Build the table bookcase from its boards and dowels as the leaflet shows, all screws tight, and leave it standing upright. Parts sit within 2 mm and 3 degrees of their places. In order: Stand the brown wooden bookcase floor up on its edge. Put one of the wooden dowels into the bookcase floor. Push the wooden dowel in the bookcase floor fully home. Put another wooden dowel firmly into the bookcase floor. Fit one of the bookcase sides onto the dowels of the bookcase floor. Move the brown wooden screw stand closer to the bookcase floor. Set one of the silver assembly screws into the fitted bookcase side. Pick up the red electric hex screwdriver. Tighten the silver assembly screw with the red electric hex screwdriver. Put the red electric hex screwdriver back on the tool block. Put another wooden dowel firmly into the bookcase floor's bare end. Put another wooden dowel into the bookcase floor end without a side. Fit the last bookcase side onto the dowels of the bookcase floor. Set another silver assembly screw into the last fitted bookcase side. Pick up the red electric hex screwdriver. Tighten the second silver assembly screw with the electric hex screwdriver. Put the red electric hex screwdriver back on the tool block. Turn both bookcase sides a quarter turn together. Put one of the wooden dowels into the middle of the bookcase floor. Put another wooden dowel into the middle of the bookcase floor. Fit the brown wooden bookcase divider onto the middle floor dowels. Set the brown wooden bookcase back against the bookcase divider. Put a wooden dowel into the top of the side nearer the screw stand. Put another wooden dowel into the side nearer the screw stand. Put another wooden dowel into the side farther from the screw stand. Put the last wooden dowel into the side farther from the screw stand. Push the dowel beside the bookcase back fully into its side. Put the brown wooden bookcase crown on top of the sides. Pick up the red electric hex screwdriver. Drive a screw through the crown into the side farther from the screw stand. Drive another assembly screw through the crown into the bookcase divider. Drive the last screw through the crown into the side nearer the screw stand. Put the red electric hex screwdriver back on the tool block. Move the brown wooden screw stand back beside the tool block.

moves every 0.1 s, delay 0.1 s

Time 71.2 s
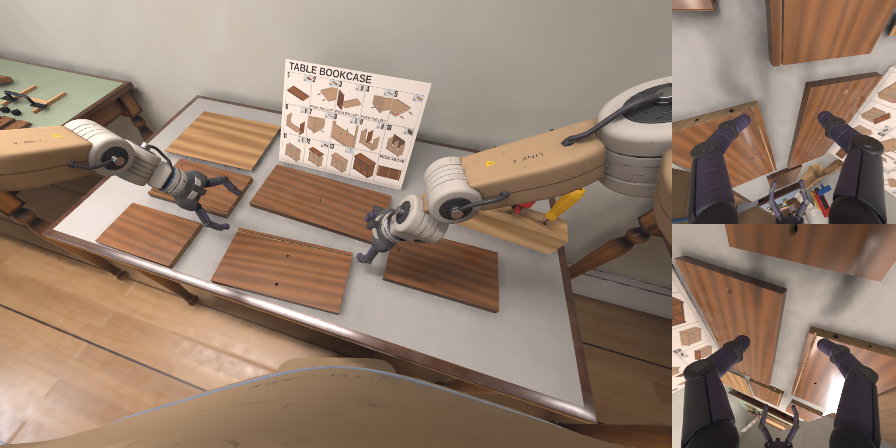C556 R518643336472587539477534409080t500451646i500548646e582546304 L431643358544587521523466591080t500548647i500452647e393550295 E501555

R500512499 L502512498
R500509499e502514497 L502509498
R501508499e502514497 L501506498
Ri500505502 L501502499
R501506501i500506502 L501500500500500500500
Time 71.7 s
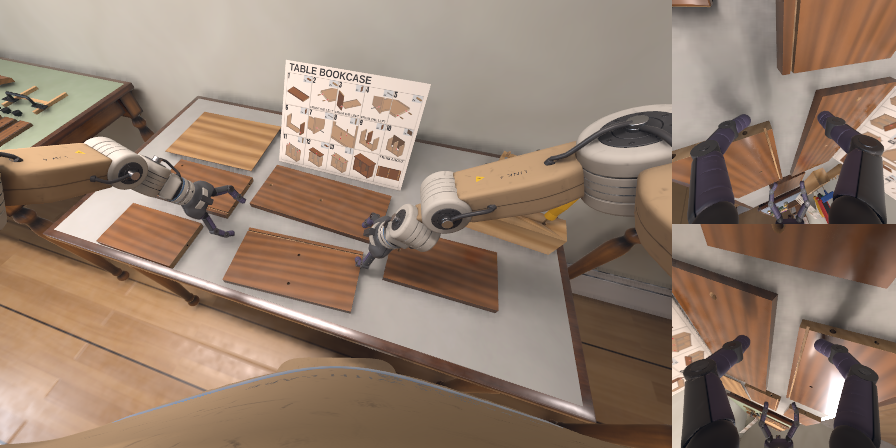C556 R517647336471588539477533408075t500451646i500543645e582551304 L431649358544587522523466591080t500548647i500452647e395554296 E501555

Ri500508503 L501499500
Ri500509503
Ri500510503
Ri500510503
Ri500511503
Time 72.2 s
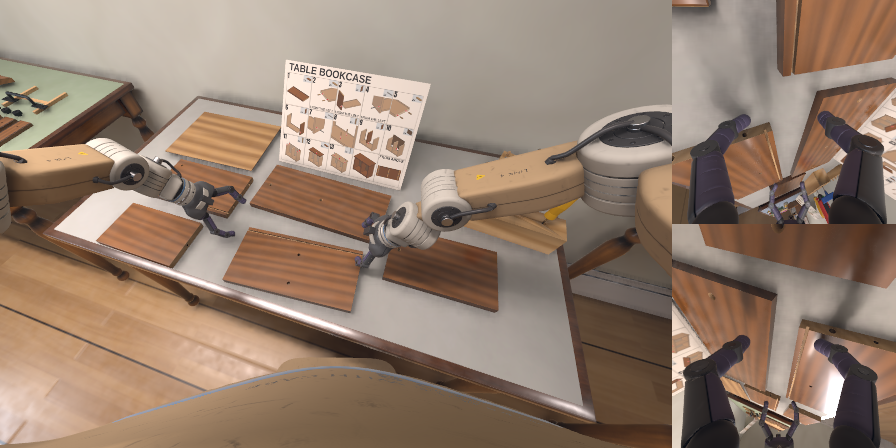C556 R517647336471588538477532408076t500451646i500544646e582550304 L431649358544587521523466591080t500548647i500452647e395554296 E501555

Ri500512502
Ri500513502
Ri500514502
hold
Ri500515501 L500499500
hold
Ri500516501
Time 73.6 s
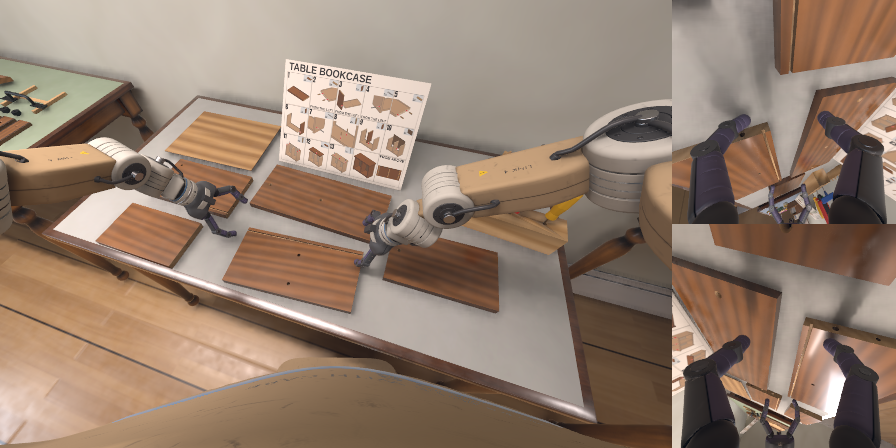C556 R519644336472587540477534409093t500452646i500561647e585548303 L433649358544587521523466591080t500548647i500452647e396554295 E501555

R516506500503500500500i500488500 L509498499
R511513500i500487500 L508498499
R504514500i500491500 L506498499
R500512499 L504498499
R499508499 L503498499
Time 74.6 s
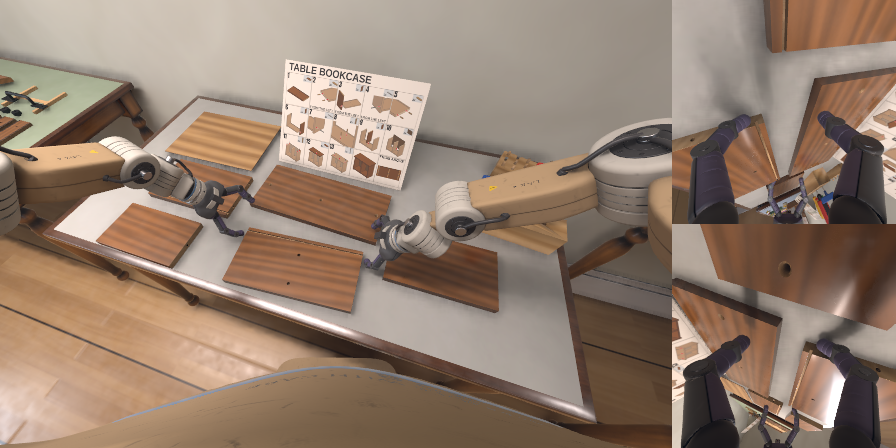C556 R524651337472586542477536410079t500451646i500547646e587553302 L438649359544587521523466591080t500548647i500452647e397554297 E501555

hold
R502497499500500499500i500502501
R503495499499500500500 L502498499500499500500
R502495499
R502497499500500500500i500499500
hold
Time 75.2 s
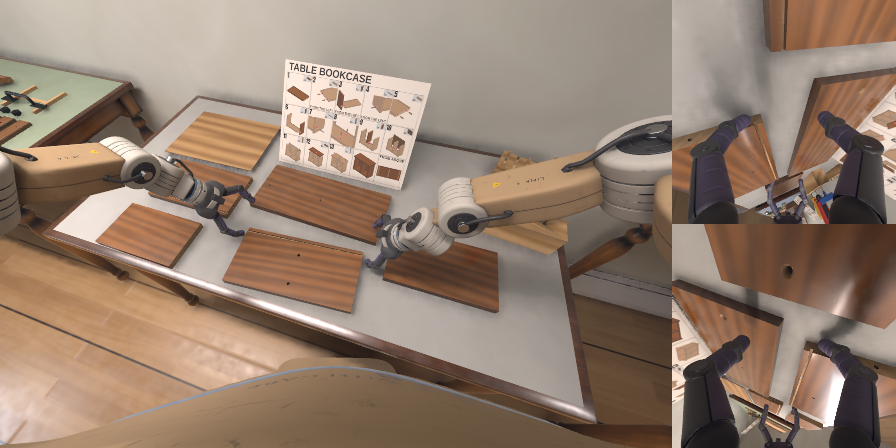C556 R525649337472587541477535409081t500451646i500549647e588552302 L438649358544587522522466591080t500548647i500452647e397554296 E501555

L500498498
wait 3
R498498499 L503498498
R493498500 L508498497
R490499502 L511498496
R488499502 L512498496
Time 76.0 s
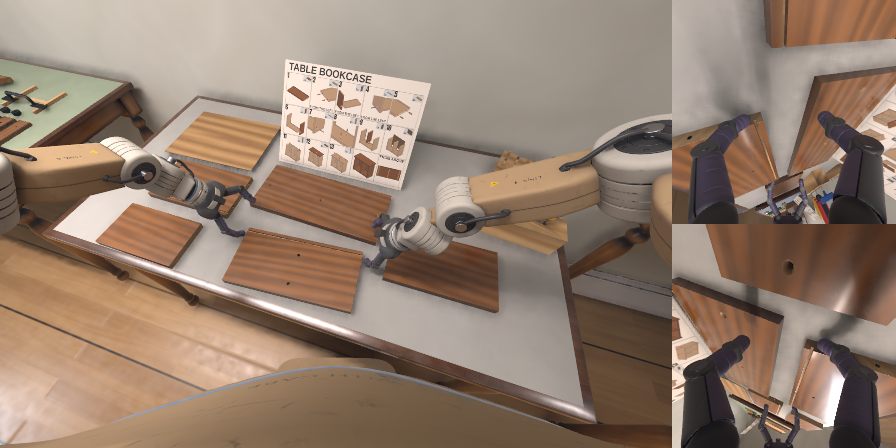C556 R523649337472587541477535409080t500451646i500548647e586552302 L439649358544587522522466591079t500548647i500452647e397554297 E501555

R487498502 L514498495
R488497502
L513498496i500499500
R490497501
Ri500500501 L512498496
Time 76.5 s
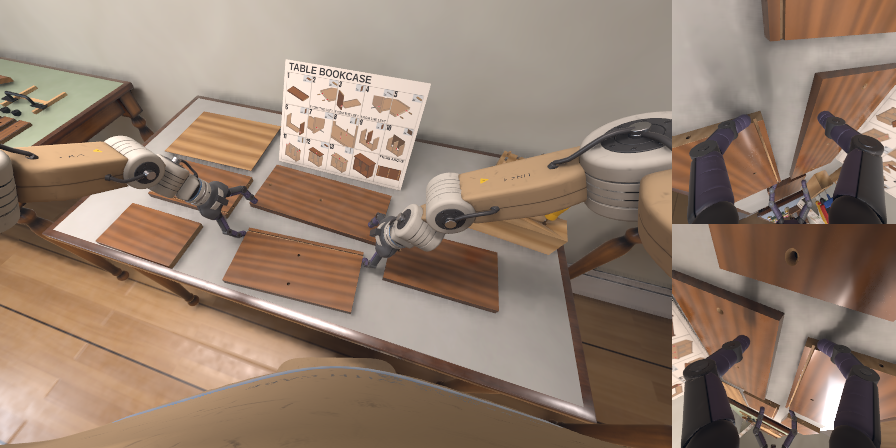C556 R522650338474588539481535408080t500451646i500548646e584552303 L440649358542588522525466591079t500548647i500452646e398553297 E501555

hold
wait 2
R490494500 L512496496i500500501
R490490500i500500502 L512491495
R489484499 L511485494
R489478497 L511479493
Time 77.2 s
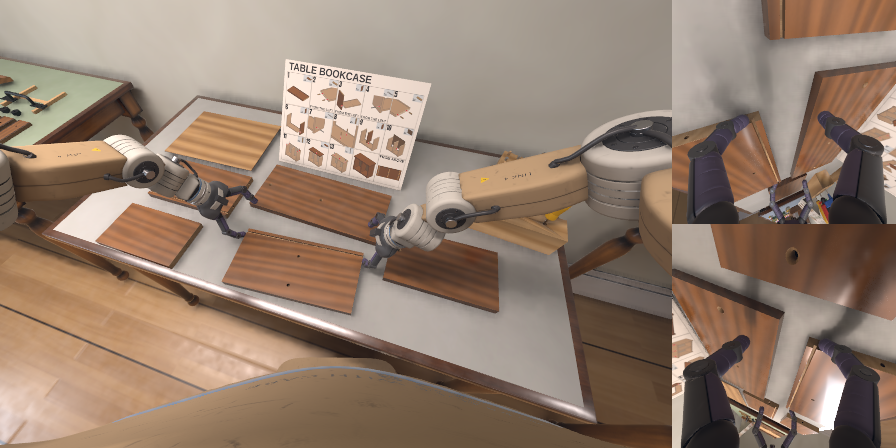C556 R522648337474588539481535408083t500451646i500550647e584550303 L440647357541588522525466591083t500548647i500449646e396551296 E501555

R489472495i500497501 L511473492i500504501
R489466495 L511467491i500506501
R489461495i500496501 L511461491i500507501
R489456496i500495500 L511456492i500508501
R489451496i500493500 L510451493i500509501
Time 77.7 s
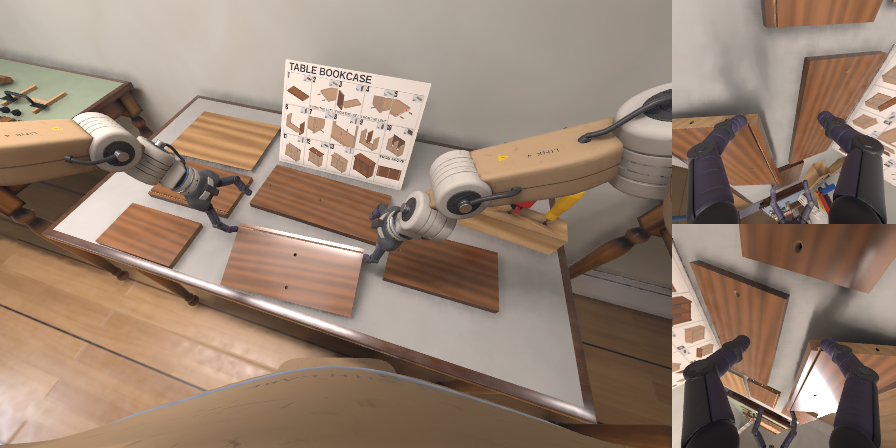C556 R521633334474588539482536408084t500451646i500552647e587540304 L439632354541588522525466590084t500548647i500448646e388541293 E501555

R489444497i500492500 L510445493i500509501
R490448498i500491501 L510449493
R491456499i500490501 L511457494i500507501
R491471500i500489501 L510473495i500507501
R491484500i500490500 L511486497t500500499
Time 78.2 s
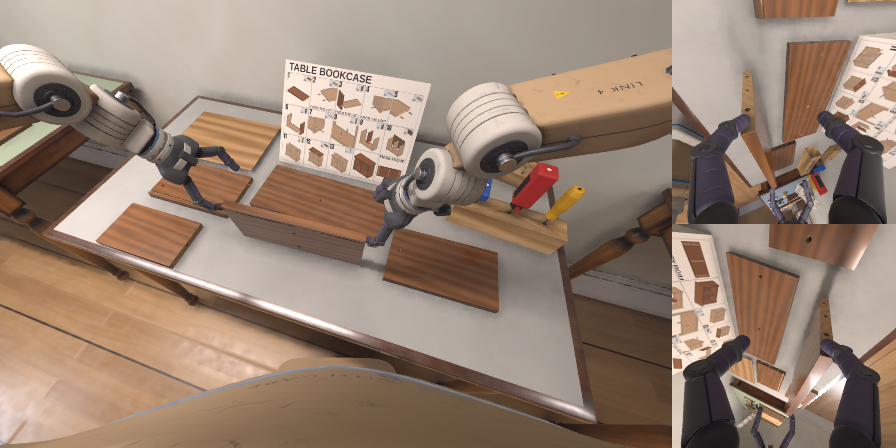C556 R521610332474588540482536408081t500451646i500549647e588525302 L439609352541588522525465590077t500548647i500454647e384530289 E501555

L511494497i500503500
Li500502500
Li500502500
hold
hold
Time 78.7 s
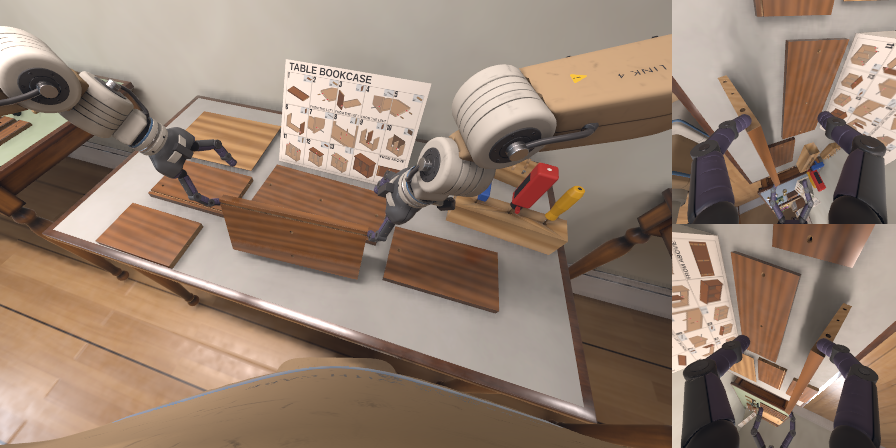C556 R521609332474588539482535408079t500451646i500547646e588524302 L439608352542588522525466591079t500548646i500453647e384530289 E501555

Ri500495501 Li500503501
Ri500497501
R490495501i500497501
hold
Ri500496500 Li500506500
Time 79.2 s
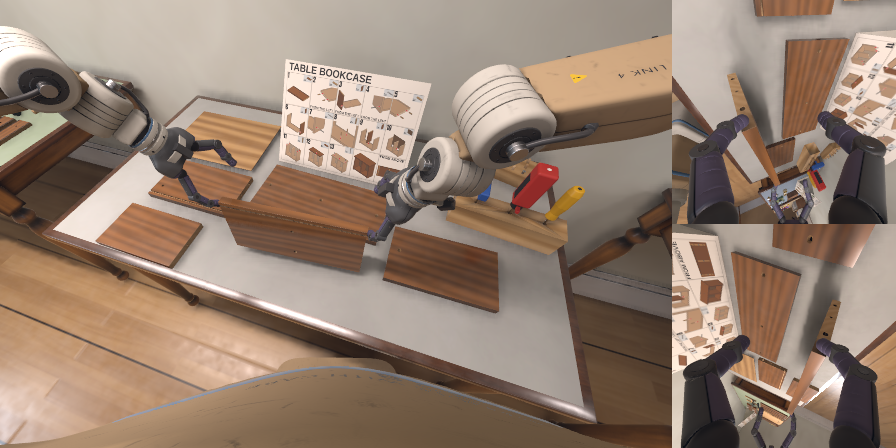C556 R521609332475588539481536408079t500451646i500547647e588524302 L439608352542588521526466591082t500548646i500450647e384530289 E501555

Ri500497500 L511497499i500507500
R490496504501504505500 L511498503499498496500
R490497509501505505500 L510499509499499496500i500507500
R489499514500506504500 L510501518499500496500
R488500518500507504500 L510503525499501496500
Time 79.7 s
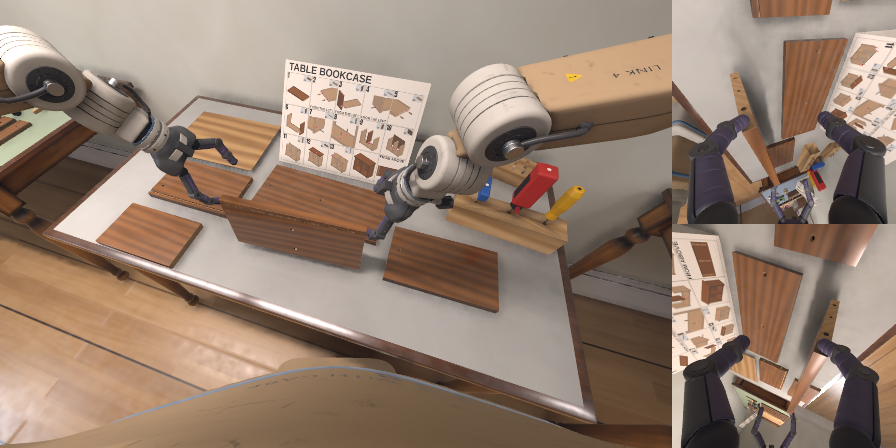C556 R520609335475588540480535409081t500451646i500548646e587525303 L438609356543588520527466590080t500548646i500452646e388530293 E501555

R488499518501507504500i500496501 L510503524i500506501
R489498515 L510502519500500497500
R489497511501505505500 L510500514500500497500
R490497508501505505500 L510500509i500504501
R491496505i500494501
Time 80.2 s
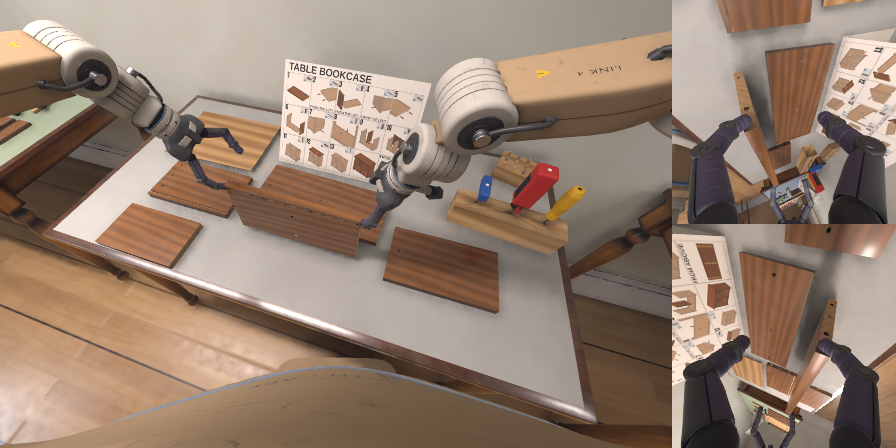C556 R519611341478589540476535409082t500451646i500550647e583527303 L438611367544588519531466589078t500548646i500454647e399532299 E501555

L511498498499498497500i500503501
R491495502i500493501
Ri500493500 Li500502501
Ri500492500
Li500503500
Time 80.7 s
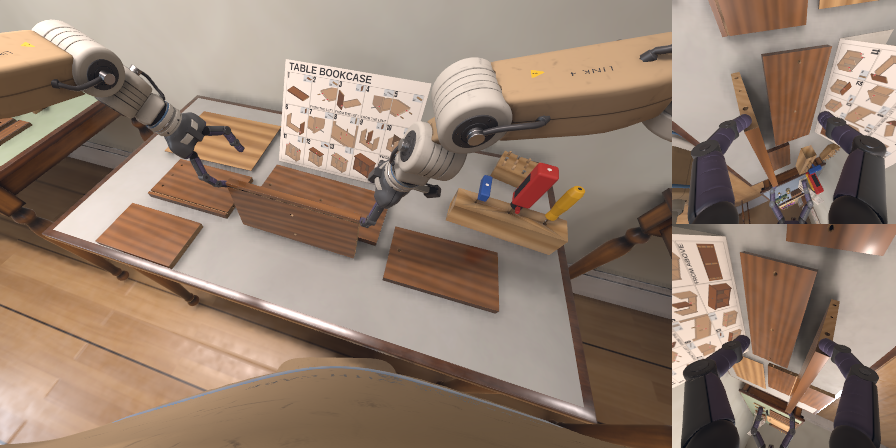C556 R519611342478589540476535410081t500451646i500549647e583527303 L438611368544588519531466589079t500548646i500453647e400532300 E501555

Li500503500
hold
hold
R491497500502504504500 L511499495499498496500
R491501498504504503500 L511503494501498495500
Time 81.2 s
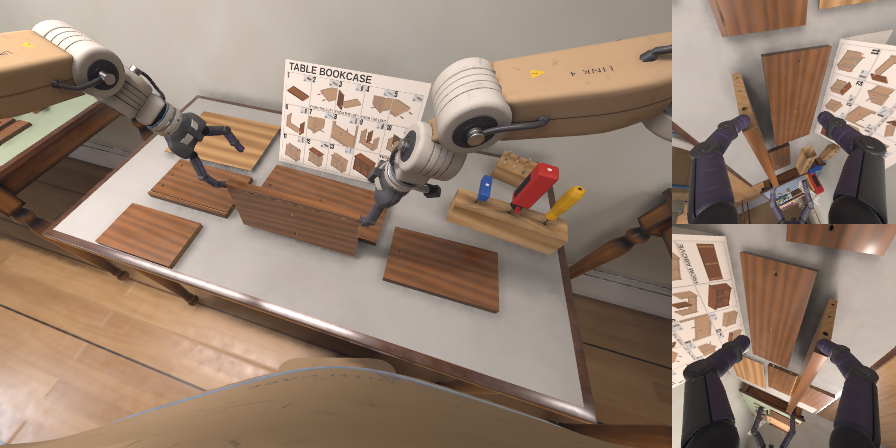C556 R519611342478589541475535410080t500451646i500548646e583527304 L438612368544588519531466589080t500548646i500451647e400533300 E501555

R491503498 L511506493
R491503499503503504500 L510505494500498496500
R492501500 L511502496
Li500505500
L512498496
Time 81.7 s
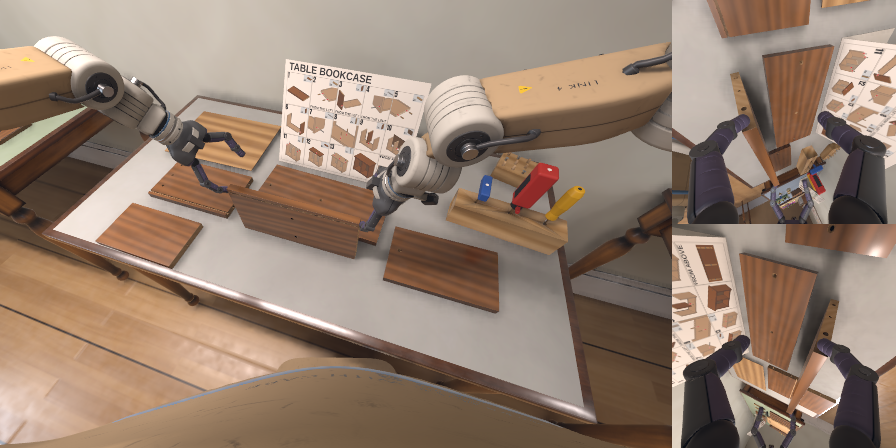C556 R519615341479588543476538411080t500451646i500548646e582529304 L438615367545587521531463588080t500548646i500451647e397535299 E501555

Ri500494501
hold
L511496497
hold
Li500505501
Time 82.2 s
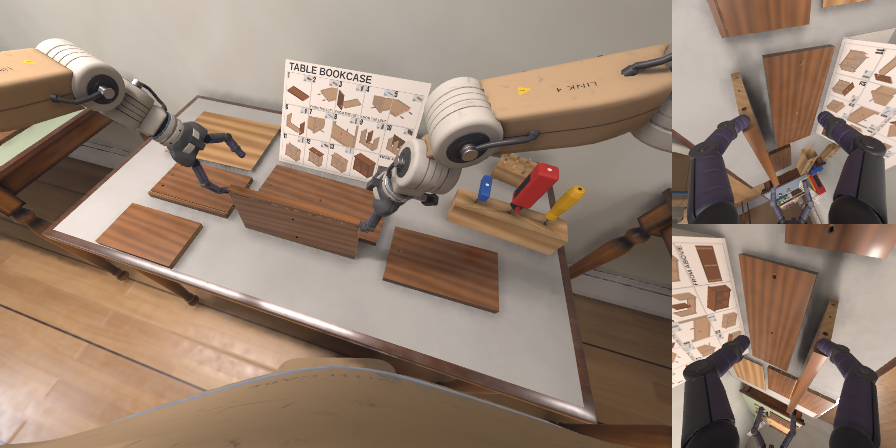C556 R519615341479588543476538411080t500451646i500548647e582529304 L438615367545587521531463588080t500548646i500452646e397535298 E501555

hold
hold
R494496500 L506497498
R496495500i500495500 L502495499
R501496499 L499489497
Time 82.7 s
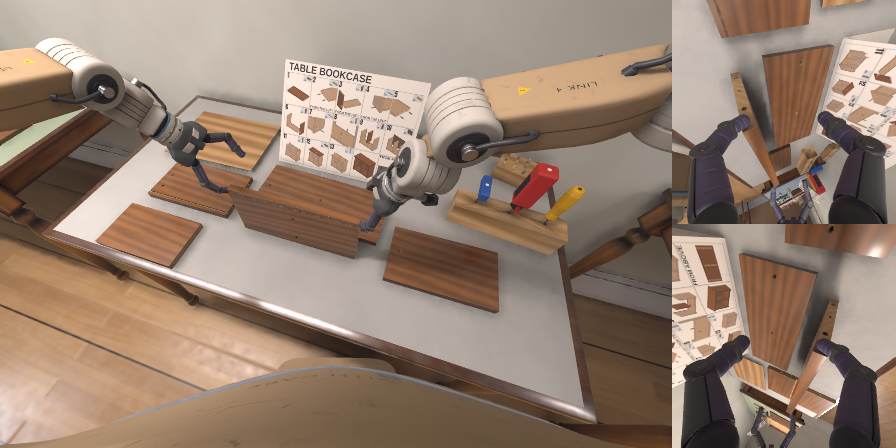C556 R518615341479587544475538411079t500451646i500547647e582529304 L438615368546587520531463588079t500548646i500452647e397535299 E501555

R505495497 L497481495
R507491494i500498500 L496473492
R507487492i500503500 L496466489i500499500
R505483492i500504500 L497460488i500497499
R503480492i500504500 L498454489i500496499
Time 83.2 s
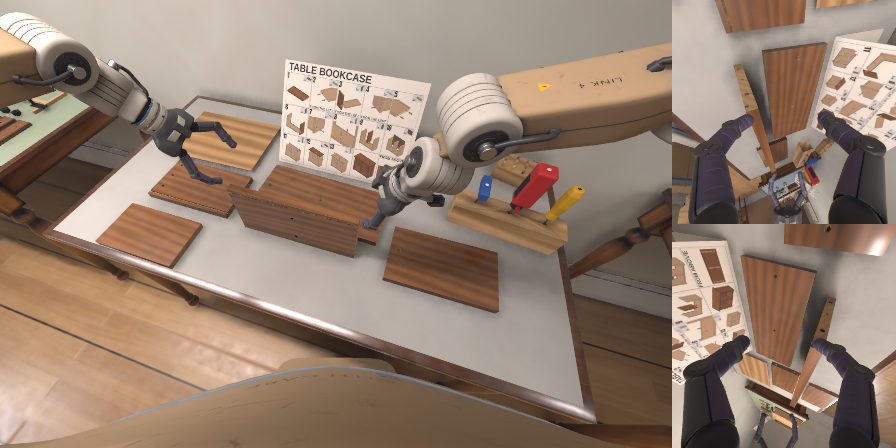C556 R520611339477586545472538412077t500451646i500544647e586527303 L435603365547586521528463588076t500548646i500456647e391527294 E501555

R503478491 L500450493
R503478491 L501450496i500498500
R503480491 L501453497
R503482492 L501458498
R502485494 L501466499
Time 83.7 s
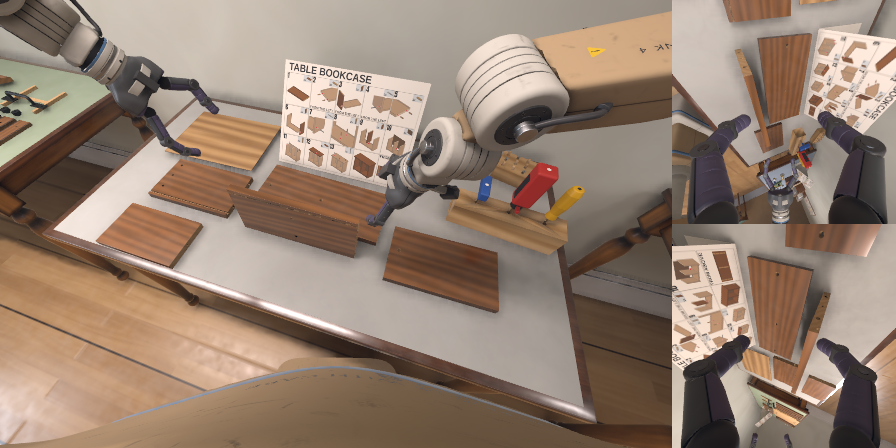C556 R521600335477586545472538412080t500451646i500547647e588519301 L435578363547586521528463589080t500548646i500452646e392514292 E501555

R502489495 L502475499
R501493497 L502487498
hold
L501498498
hold
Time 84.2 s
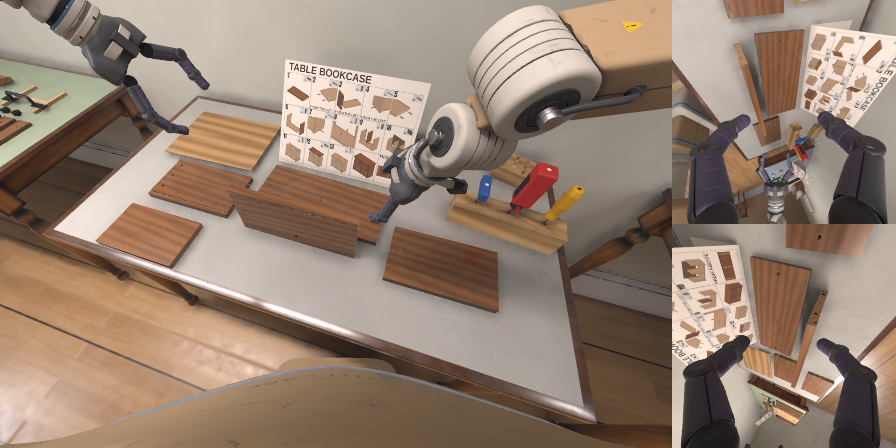C556 R522596334477586545472538412080t500451646i500547647e588517301 L435570363547586520528463589080t500548646i500452646e395510291 E501555

hold
hold
R501499498 L502499497
hold
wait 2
B500499497
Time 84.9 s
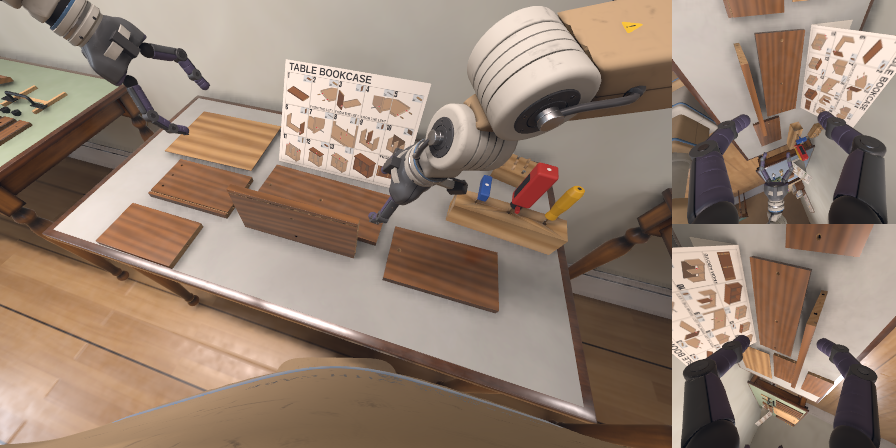C556 R522596334477586545472538412080t500451646i500547647e588517301 L435570363547586520528463589080t500548646i500452646e394510291 E501555

B501496487
R501499498 B502491474
B503487460
B504483448
B504479438
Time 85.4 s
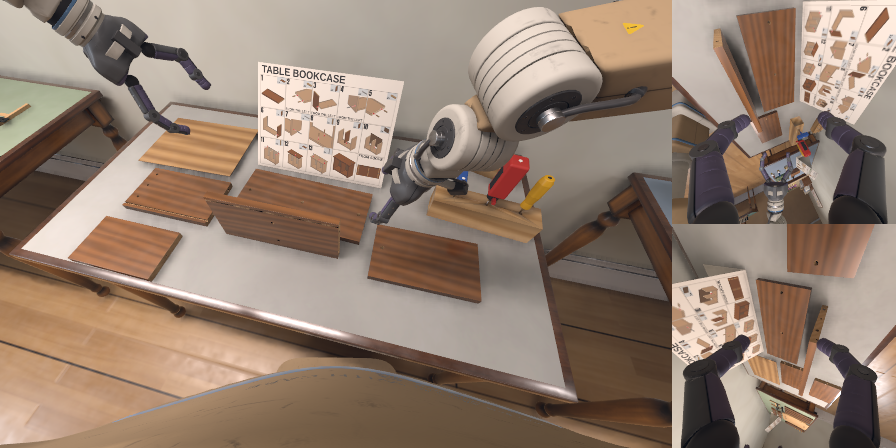C556 R522597334477586545472538412080t500451646i500547647e589517301 L436570363547586520528463589080t500548646i500452646e395510292 E501555

B504476431
B505475428
B505474424
L501499498 B504476427
B504477431
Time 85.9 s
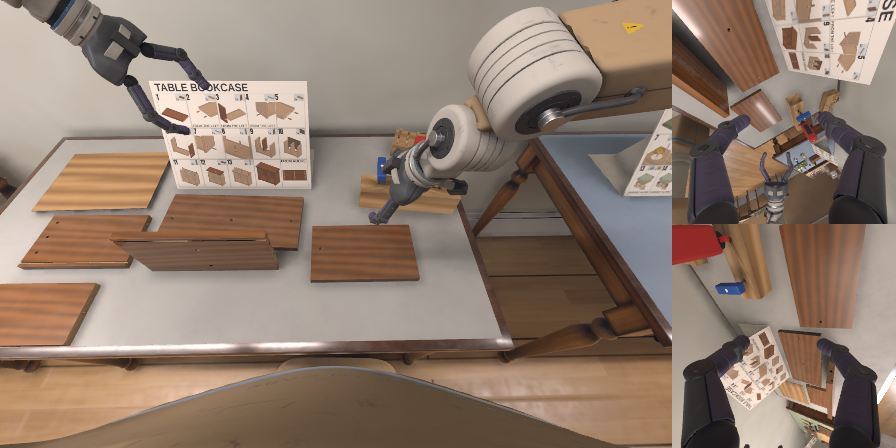C556 R522597334477586545472538412080t500451646i500547647e588517300 L435570362547586520528464589080t500548646i500452647e394510291 E501555

B504479438
B503482449
B503487461
B502491473
B501496487
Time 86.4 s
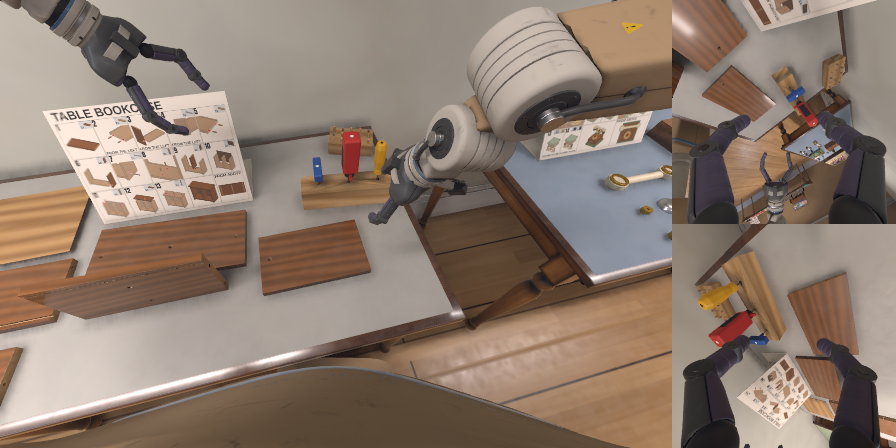C556 R521597334477586545472538412080t500451646i500547647e587517300 L435570362547586520528464589080t500548646i500452647e393510291 E501555

B503497488
B506493475
B510489459
B513486449
B513486449
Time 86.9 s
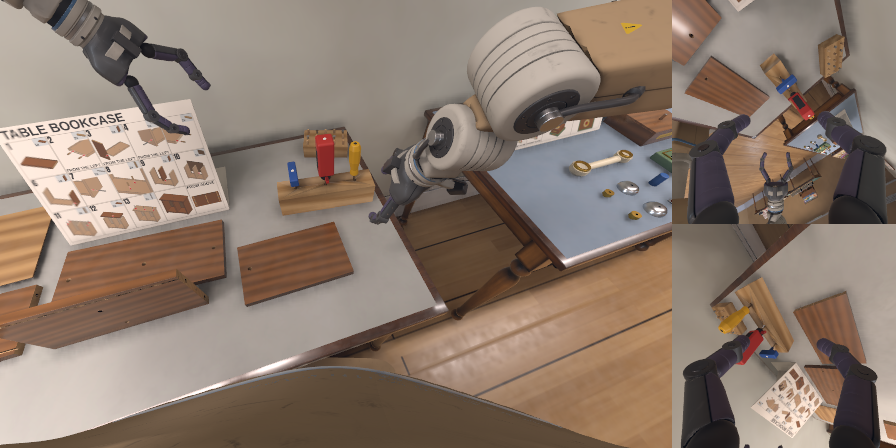C556 R522597334477586545472538412080t500451646i500547647e589517301 L436570363547586520528463589080t500548646i500452647e396510292 E501555

B510489459
B505494477
hold
B501499497
B501499497
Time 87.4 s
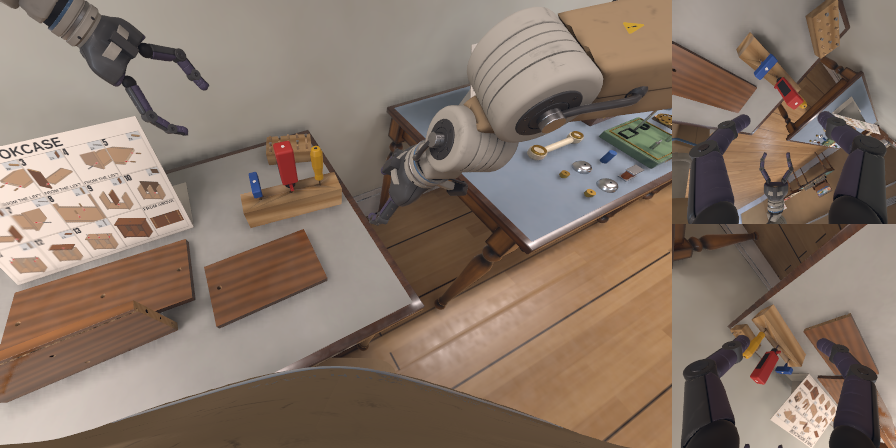C556 R522596334477586545472538412080t500451646i500547647e588517301 L435569362547586521528463589080t500548646i500452647e394510291 E501555

B501499496
B501499495
B502498493
B502498491
B502497490
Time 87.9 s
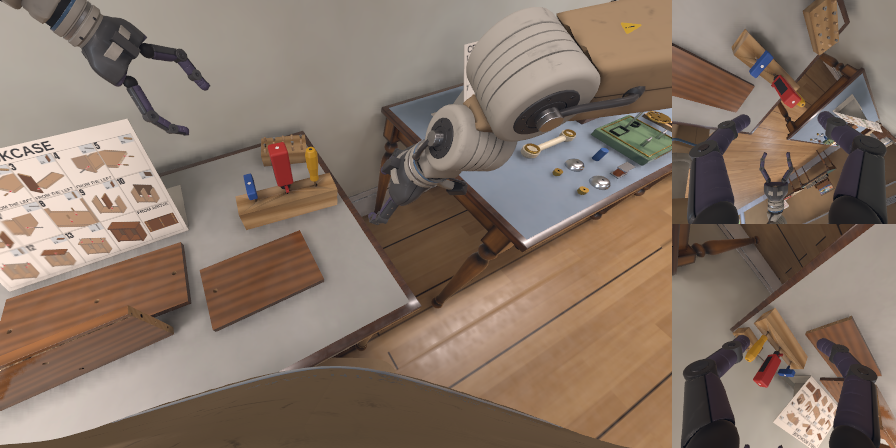C556 R522597334477586545472538412080t500451646i500547647e588517301 L435570363547586520528463589080t500548646i500452647e394510291 E501555

B503497489
B504497488
B504496486
B503496485
B503496484
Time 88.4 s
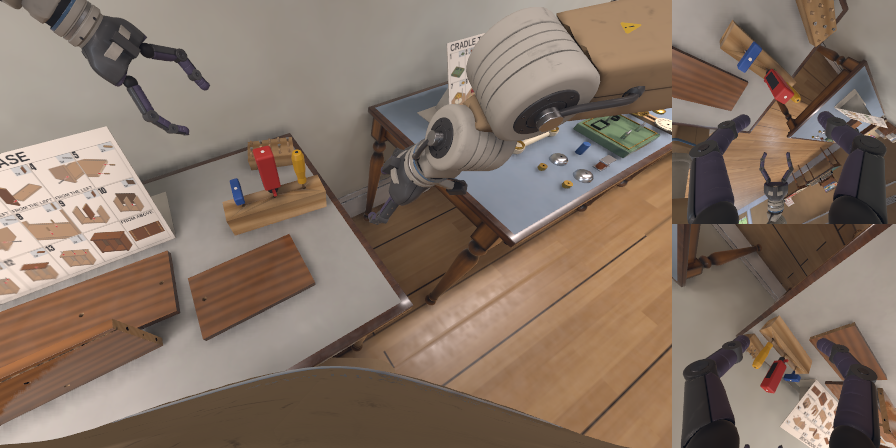C556 R522597334477587545472538412080t500451646i500547647e588517300 L435570363547586520528463589080t500548646i500452647e394510291 E501555

B504496483
B505496484
B505495483
B504495482
B504495482
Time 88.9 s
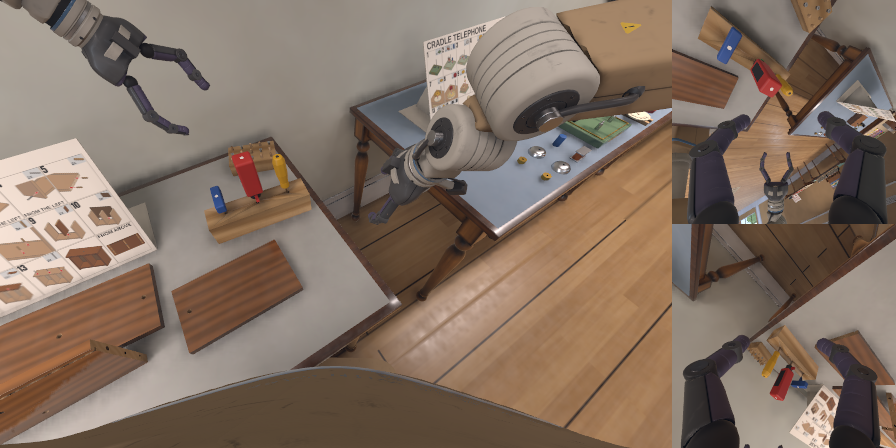C556 R522597334477587545472538412080t500451646i500547647e588517300 L435570363547586520528463589080t500548646i500452647e394510291 E501555

B505495482
B505495482
B504495482
R501499499 B504496483
B504496483
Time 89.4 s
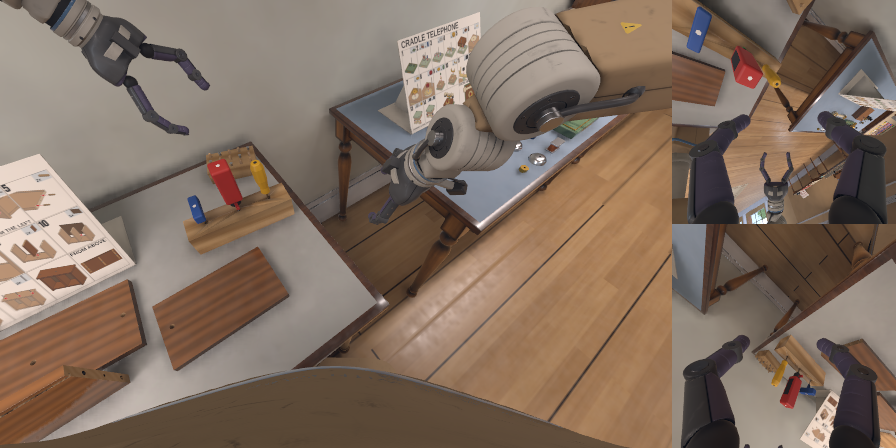C556 R522597334477586545472538412080t500451646i500547647e588517301 L435570362547586520528463589080t500548646i500452647e394510291 E501555

B504496484
B504496485
B504496486
B503496486
B503497487
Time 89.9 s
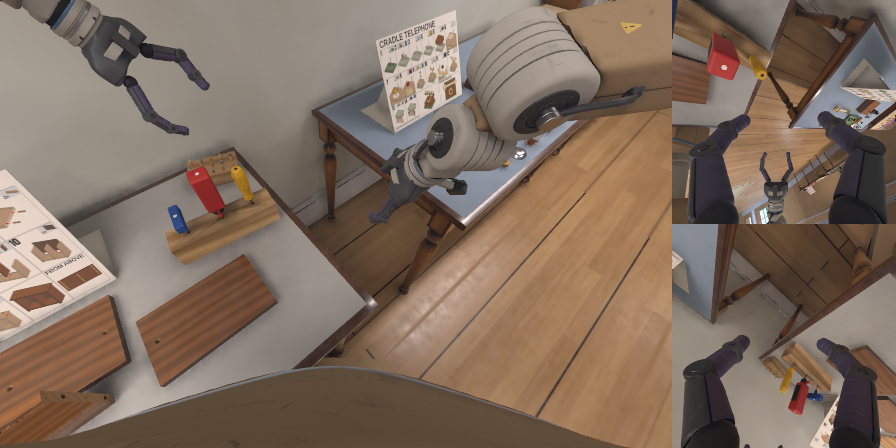C556 R522597334477586545472538412080t500451646i500547647e588517300 L435570362547586520528463589080t500548646i500452647e394510291 E501555

B503497489
B502497490
B502498491
B502498493
B502498495
